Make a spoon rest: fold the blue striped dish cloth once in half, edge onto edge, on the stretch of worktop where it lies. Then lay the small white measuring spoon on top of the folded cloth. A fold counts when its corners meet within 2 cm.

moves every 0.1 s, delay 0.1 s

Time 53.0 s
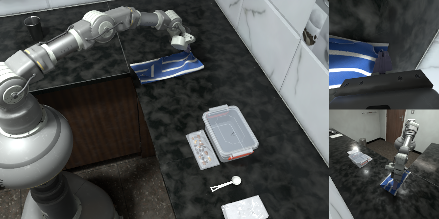C551 R533762556536589529564454562002e447683493

R502507506512519504500
R502508506511517504500
R502509506508512503500
R502511506505507502500
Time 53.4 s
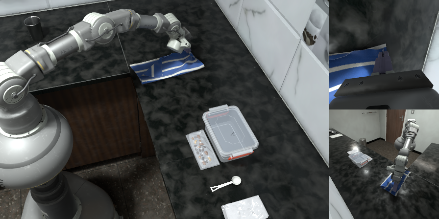C551 R534765559539586533578451539002e446686493

hold
R500504502501502500500
R500500500
hold
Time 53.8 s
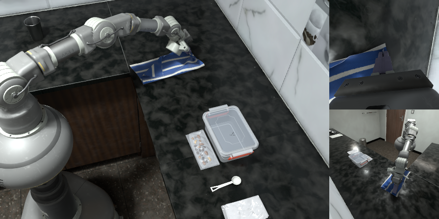C551 R534767560539586534580450533002e447689493

hold
R498498501
R497497502
R495498504
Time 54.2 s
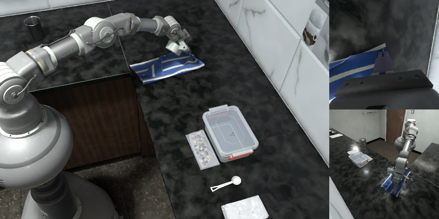C551 R534767560539586534580450533002e446688494

R496499503500500500513
R497500503
hold
hold
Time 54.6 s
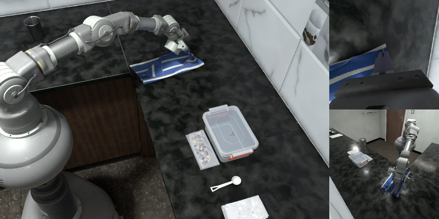C551 R533767561539586533580450533006e446688494

hold
hold
R499498499500500500508
R498490498
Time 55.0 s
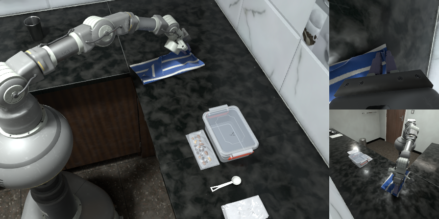C551 R533767561539586533580450533023e446688494

R496482497500499500507
R494475494499497500500
R492475491498494499500
R491481490496488499500
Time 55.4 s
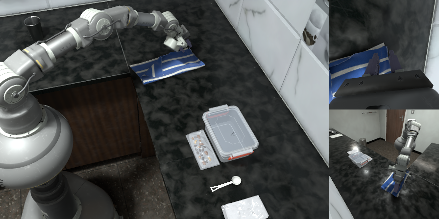C551 R531760560539586534579450536030e444677494

R492487491495483498500
R492492492494480498500
R492493492494479498500
R491494491494479498500
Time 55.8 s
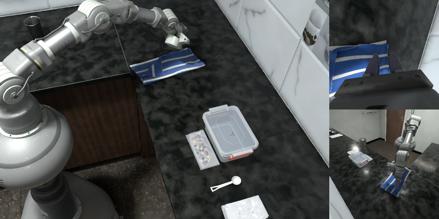C551 R528756557533587536567451556030e446670491

R491495491494479498500
R491496490494478498500
R491496490494478498500
R491497489494478498500
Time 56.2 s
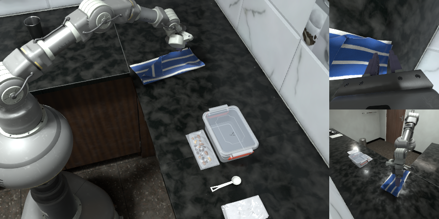C551 R525755553526589538548454575030e448666486

R491496489494479497500
R490497489494479498500
R490497489494479498500
R490498489494479498500
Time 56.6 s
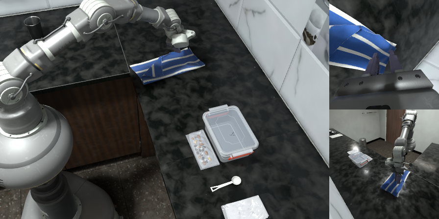C551 R521754550519591537525459588030e450662483

R490499489494479498500
R490499489494478498500
R491499488494478498500
R491500489494478498500
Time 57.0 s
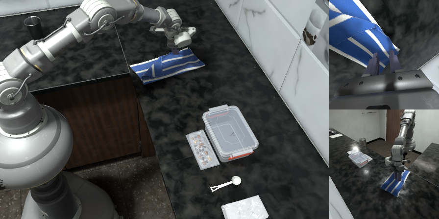C551 R518753546512593534500466594030e451661480

R491500488494479497500
R490500489494479497500
R490500488494479497500
R491501488494479498500
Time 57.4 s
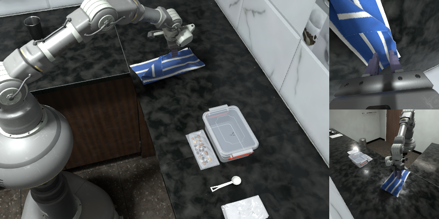C551 R515753542508595530477472593030e452659478

R491502488494479498500
R491502488494479498500
R491503488494479498500
R491503488494478498500
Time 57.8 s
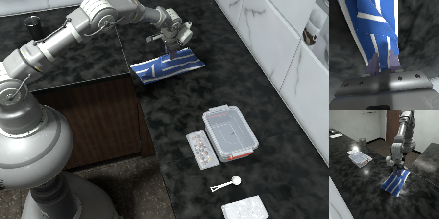C551 R512754538503597524450481584030e452658476

R491503488494478498500
R491503489494479498500
R492503488494479497500
R492504488494479497500
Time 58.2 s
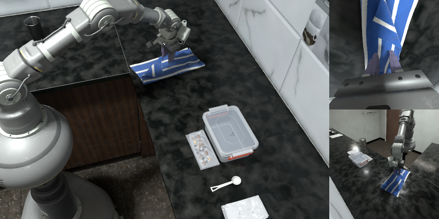C551 R509756534500599517429488569030e452657476

R491504488494478498500
R491504488494479498500
R492504488494479498500
R492504488494479498500
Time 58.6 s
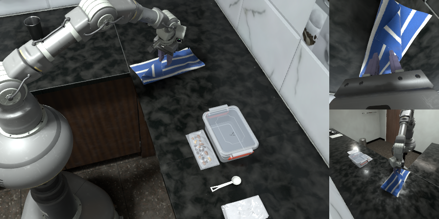C551 R506757529500600509413495549030e452655476

R492503488494479498500
R492503489494479498500
R493503490495481497500
R495503492496485498500
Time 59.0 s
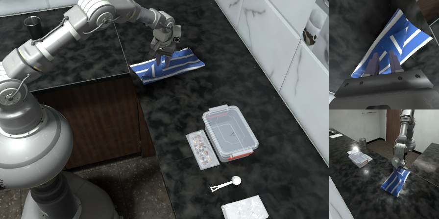C551 R503759525501600502403500525030e451654476

R496502494497490499500
R498501496498494500500
hold
hold
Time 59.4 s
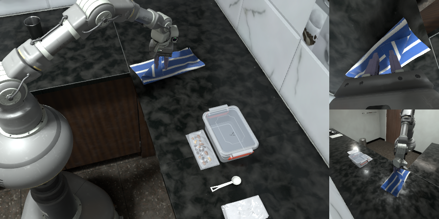C551 R502759524502600500401502516030e450653476

hold
R499507501500499500500
R499516503500497499500
R499522503500496499500
R499522503500496500500
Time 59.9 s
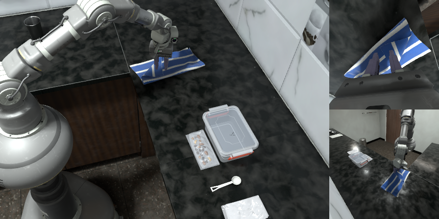C551 R502763524502600500401502514030e451656477

R499518501
R499515500500499500500
R500509500
hold
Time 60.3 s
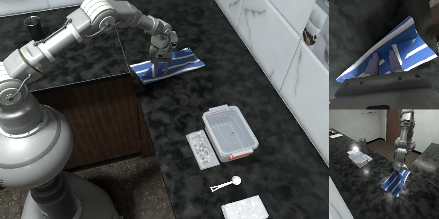C551 R502769525502600500401502511030e452659478

hold
R500501500
hold
hold
R500501500500500500494
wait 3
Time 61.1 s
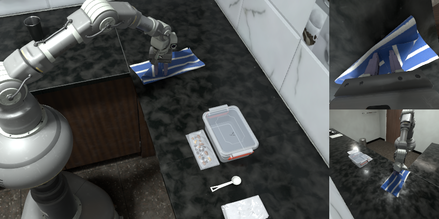C551 R502769525502600500401502511026e452660478

hold
hold
R500500500500500500493
R499500500
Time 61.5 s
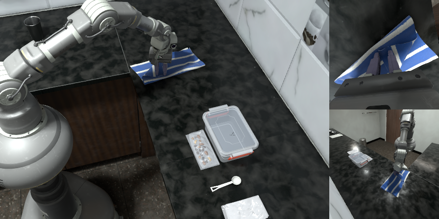C551 R502770525502600500401502511018e452660478

R497500500500500500494
R496500500
R495500500500500499497
R495501500
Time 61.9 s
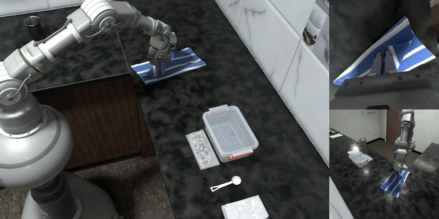C551 R501769525502600500401502511007e452659478

R495501500
R495500501
hold
R497500500
